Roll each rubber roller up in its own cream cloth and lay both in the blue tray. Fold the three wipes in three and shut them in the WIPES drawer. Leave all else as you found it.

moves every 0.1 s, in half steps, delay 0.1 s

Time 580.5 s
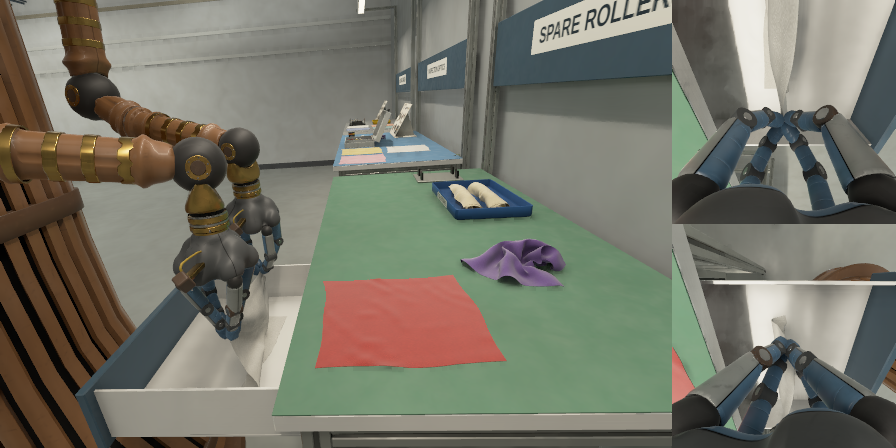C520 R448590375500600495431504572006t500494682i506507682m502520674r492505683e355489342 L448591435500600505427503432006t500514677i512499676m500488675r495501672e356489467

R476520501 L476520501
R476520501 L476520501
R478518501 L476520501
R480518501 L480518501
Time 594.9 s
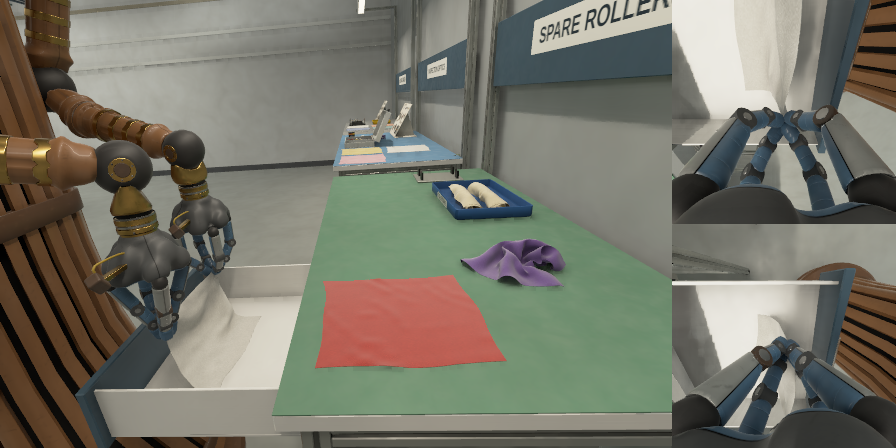C520 R419589376500600496432503573006t500494682i506507682m502520674r492505683e335484328 L420590435500600505427503432006t500514677i512499676m500488675r495502672e329482468

hold
hold
hold
hold
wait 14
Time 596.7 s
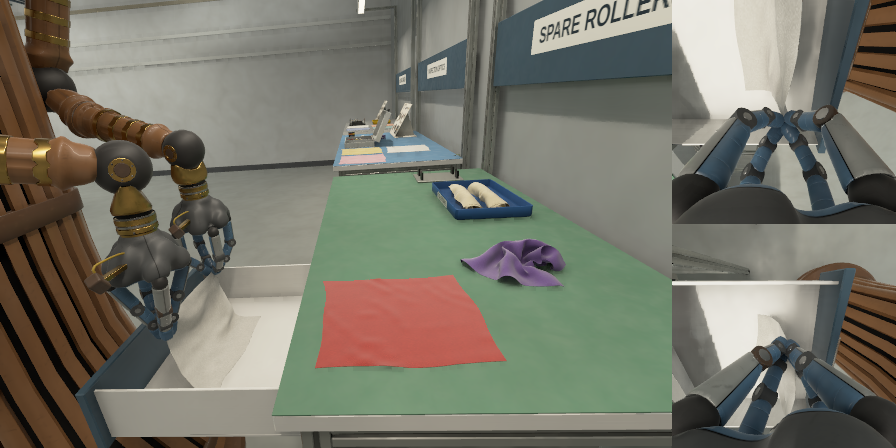C520 R419589376500600496432503573006t500494682i506507682m502520674r492505683e335484328 L420590435500600505427503432006t500514677i512499676m500488675r495502672e329482468

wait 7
R494500502 L494500500
R488500503 L490500501
R484500501 L486500501
R484500501 L484500503
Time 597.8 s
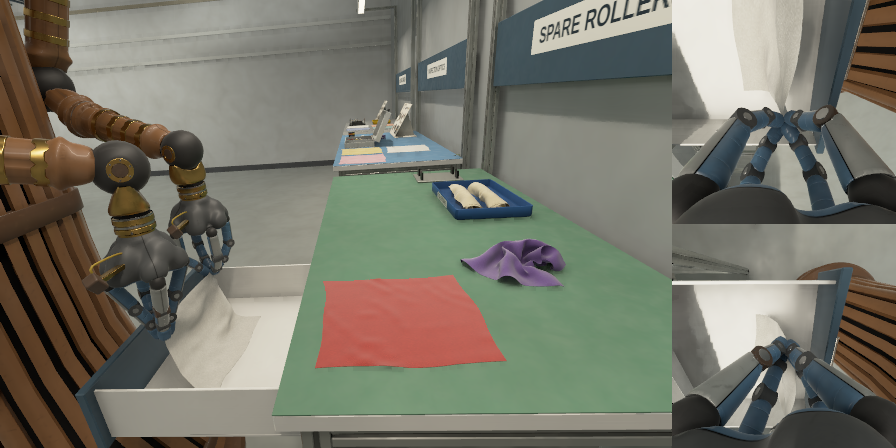C520 R418589376500600496432503573006t500494682i506507682m502520674r492505683e334484328 L418590435500600505427503432006t500514677i512499676m500488675r495502672e328482468

R482500501 L480500503
R482500501 L480502501
R482502501498500502500 L482504501502498500500
R484504501 L484504501
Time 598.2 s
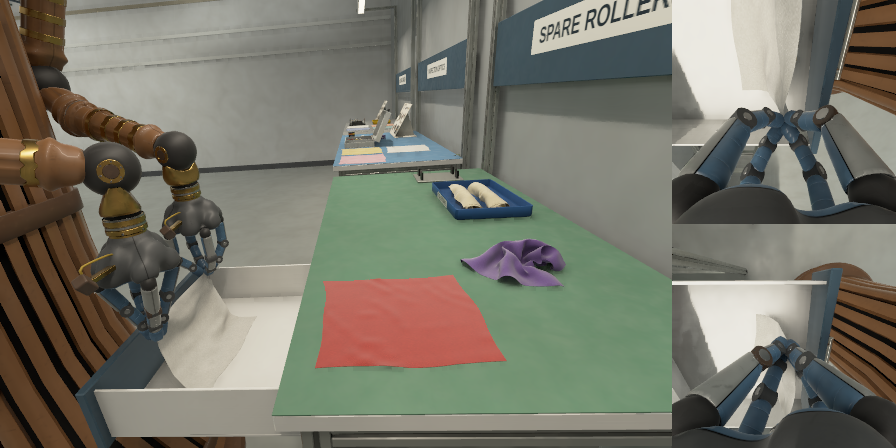C520 R414589376500600496432503573006t500494682i506507682m502520674r492505683e332483326 L414590435500600505427504432006t500514677i512499676m500488675r495502672e325481468

R486512501 L486510501500500500500
R488518501 L488518501
R492522500 L490522503
R496522502 L494522502
